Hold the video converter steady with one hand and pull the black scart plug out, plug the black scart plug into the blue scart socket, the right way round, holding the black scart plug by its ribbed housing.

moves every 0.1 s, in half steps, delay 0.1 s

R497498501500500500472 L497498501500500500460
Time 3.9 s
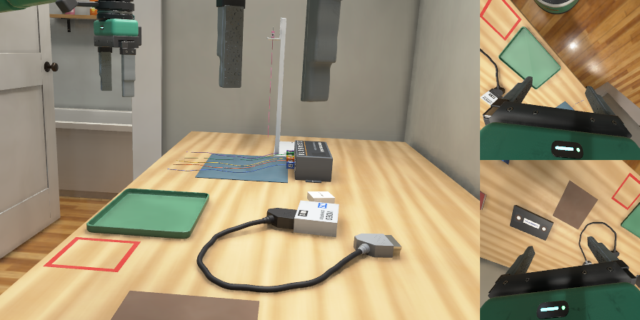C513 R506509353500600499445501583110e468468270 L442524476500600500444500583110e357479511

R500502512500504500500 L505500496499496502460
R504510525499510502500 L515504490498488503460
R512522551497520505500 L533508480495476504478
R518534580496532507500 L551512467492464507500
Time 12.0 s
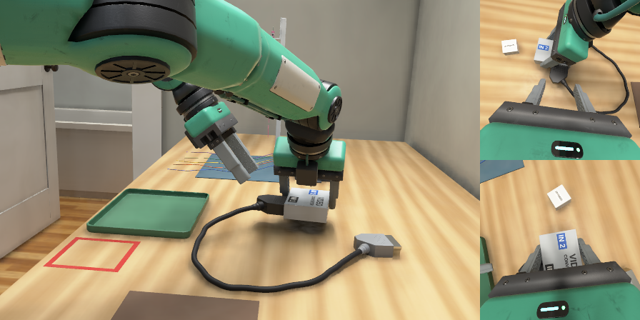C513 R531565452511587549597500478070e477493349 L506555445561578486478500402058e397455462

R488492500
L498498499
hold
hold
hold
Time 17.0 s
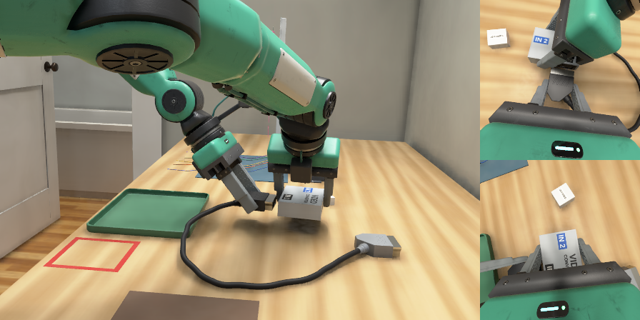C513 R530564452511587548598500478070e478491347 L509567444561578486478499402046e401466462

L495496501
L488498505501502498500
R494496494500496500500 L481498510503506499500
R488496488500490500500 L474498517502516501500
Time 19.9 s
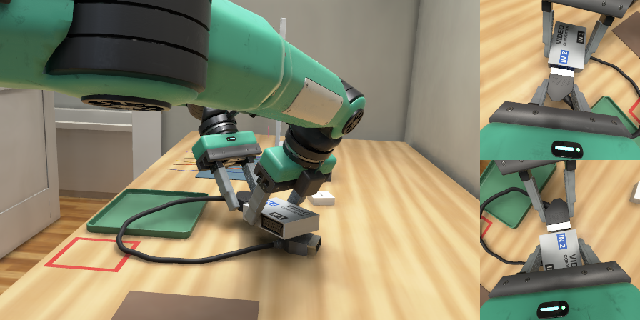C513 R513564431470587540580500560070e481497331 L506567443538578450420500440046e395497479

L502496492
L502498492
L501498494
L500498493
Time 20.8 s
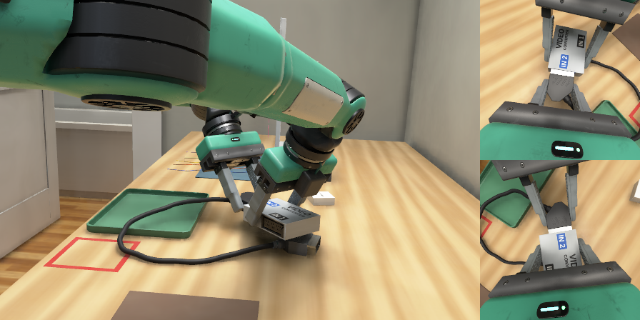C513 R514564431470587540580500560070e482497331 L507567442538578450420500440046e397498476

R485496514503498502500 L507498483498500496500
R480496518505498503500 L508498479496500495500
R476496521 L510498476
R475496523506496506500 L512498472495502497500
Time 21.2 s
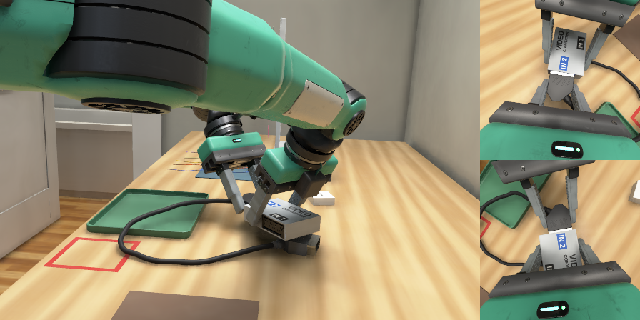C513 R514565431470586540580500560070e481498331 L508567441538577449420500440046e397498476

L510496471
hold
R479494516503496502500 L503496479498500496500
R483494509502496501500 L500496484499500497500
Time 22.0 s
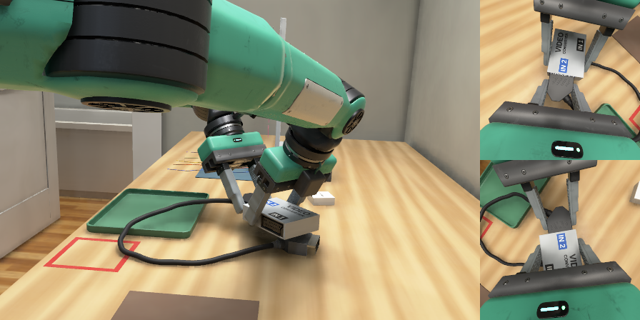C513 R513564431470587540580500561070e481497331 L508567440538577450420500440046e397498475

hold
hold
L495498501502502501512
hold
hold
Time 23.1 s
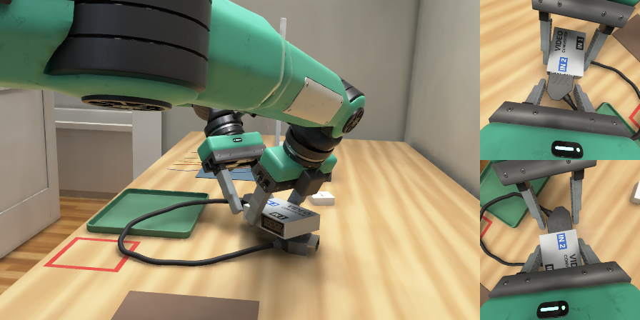C513 R514564431470587539580500561070e481497331 L508567440537578450420500441058e397498475

R499496502500502500500 L482464519
R503496511500510500500 L477448528
R510498522500518500500 L473432531
R519498532500526500500 L470420536
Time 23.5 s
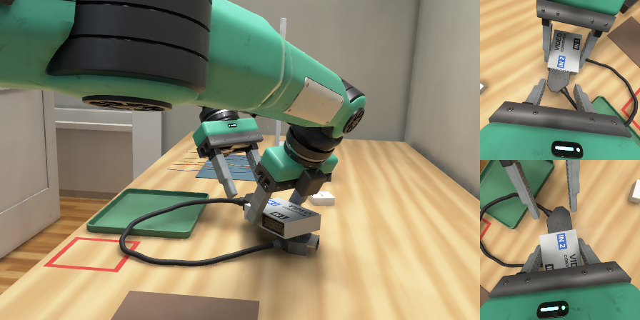C513 R514564432471587540582500558070e481497332 L505559444537578450420500440058e394493481

R524498542501532498500 L468412539
R527498546501536498500 L470416536
R528496547500538500500e490498550 L474428529e480462518
R528496547502538501500e486496552 L482450519
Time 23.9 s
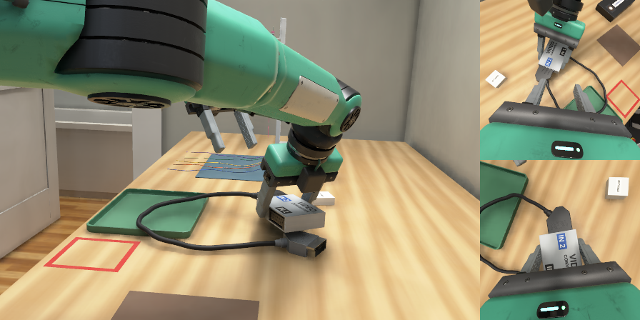C513 R520565441481587546593500538070e480498338 L499541452538578450420500440058e386483489

R528496547503536499500e486504556 L489474510
R528498544501532498500 L494490503
R522498538501522498500
R513496526501512498500
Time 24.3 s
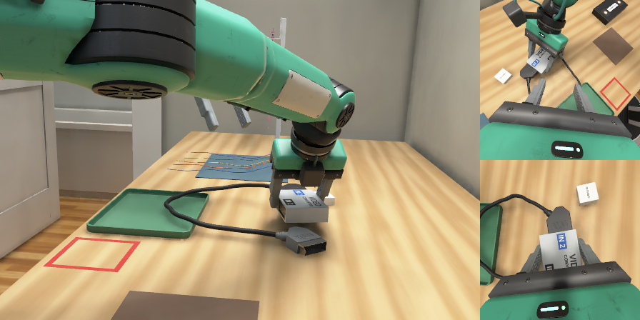C513 R527565451494587549599501511070e477497349 L497535455537578450420500441058e384478491

R506496510500506500500
R502496501
hold
L498498499
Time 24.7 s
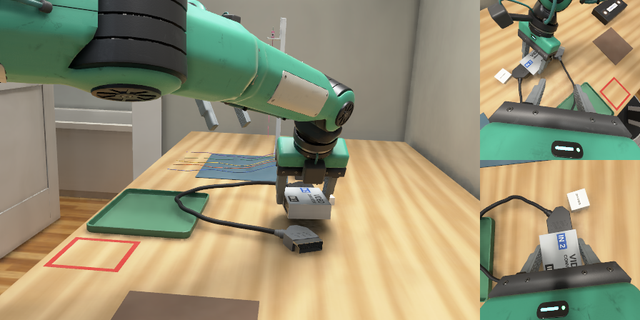C513 R529565455497587550600501505070e475498354 L497535455537578450420500441058e384478491

hold
hold
R497506498
R497516498
R494524499
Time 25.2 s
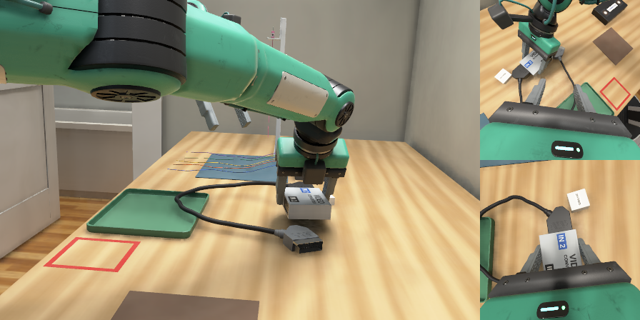C513 R529566455497587550600501506070e475499355 L497535455537578450420500441058e384478491

R497524498
R497514498
R497504498
R497498498
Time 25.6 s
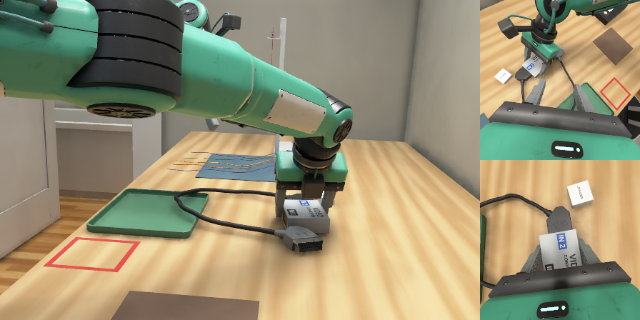C513 R529572455497587550600501506070e474502356 L497535455537578450420500441058e384478491

hold
hold
R497498498498500499516
hold
hold
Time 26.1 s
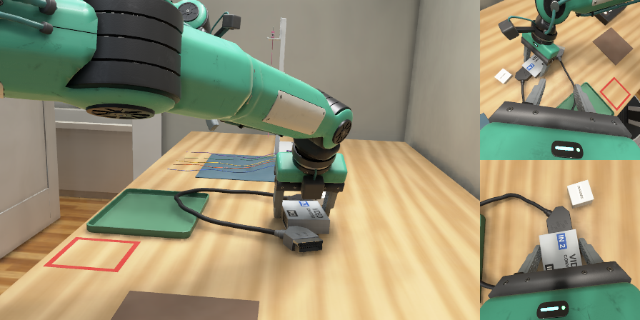C513 R529572455497587550600500506076e474502356 L497535455537578450420500441058e384478491

hold
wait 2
R496494495
R496488491
R497476485
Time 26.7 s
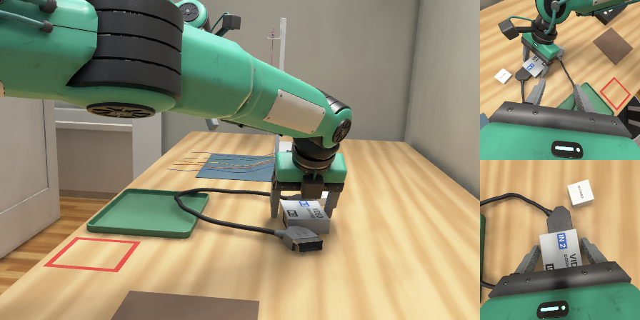C513 R529571455497587549600500506086e474502356 L497535456537578450420500441058e384478491

R498462480
R498442476
R499426469
R500416468
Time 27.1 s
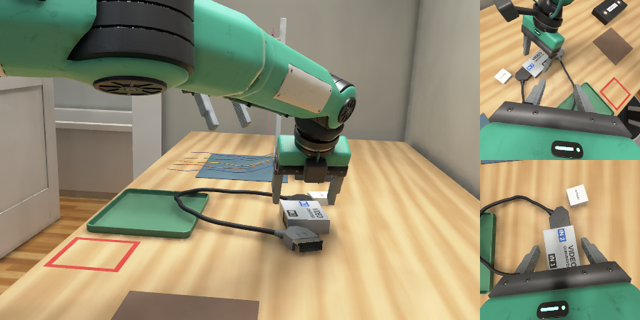C513 R529562450497587549600500506086e477496349 L497535455537578450420500441058e384478491

R499414469502500501500
R498428476
R497452485
R498474492
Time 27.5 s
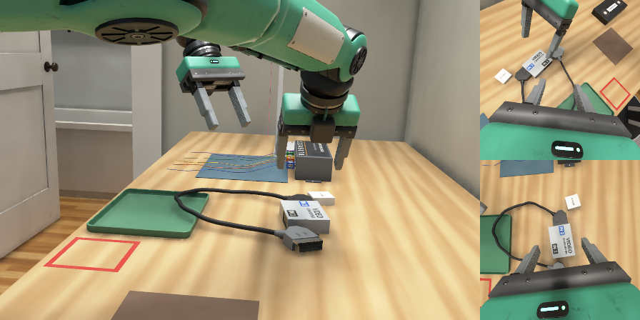C513 R530547445497587550600500505086e480486339 L497535455537578450420500441058e384478491

hold
R497496498
hold
hold
hold
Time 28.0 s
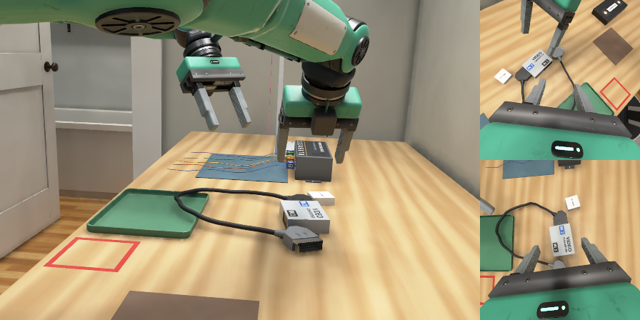C513 R530544444497587550600500505086e480484338 L497535455537578450420500441058e384478491

hold
hold
hold
hold
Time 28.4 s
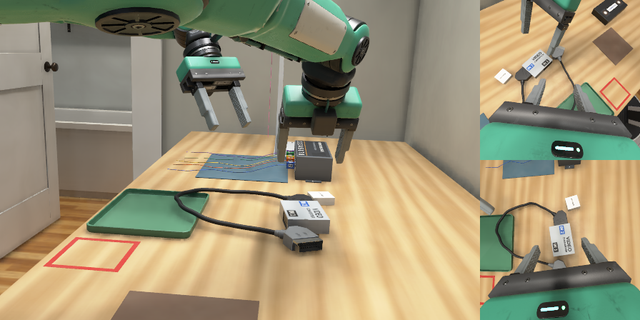C513 R530544444497587550600500505086e480484338 L497535455537578450420500441058e384478491

hold
hold
hold
hold
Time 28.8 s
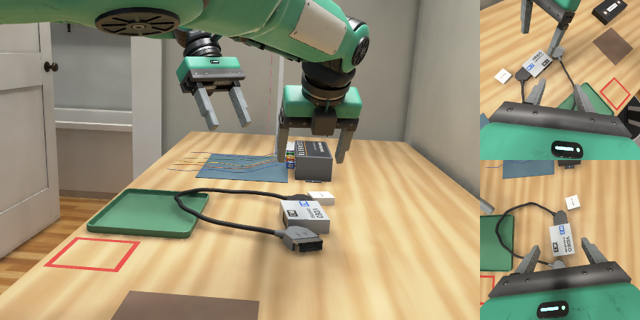C513 R530544444497587550600500505086e480484338 L497535455537578450420500441058e384478491

done
